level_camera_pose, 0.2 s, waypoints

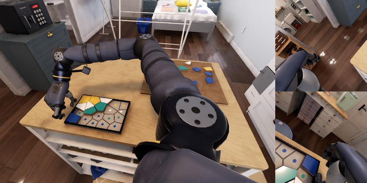R -293 440 331, 0 100 0, -27 0 -96, 25, tips 16 19 107, 17 75 108, 6 43 74, -10 40 65, -22 39 57. L -486 263 196, -1 100 0, 88 1 -48, 96, tips 15 12 123, 21 -106 124, 4 -106 125, -13 -107 122, -28 -104 102. Base. Head -61 44. Camera 496, 0 70 72, 100 0 0
R427610333500600500473500404025t500500500i500500500m500500500r500500500l500500500 L378566299499600500588501452096t500500500i500500500m500500500r500500500l500500500 B500500500 E500500

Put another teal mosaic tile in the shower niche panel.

Rl501500501 L378566299499600500588500452096
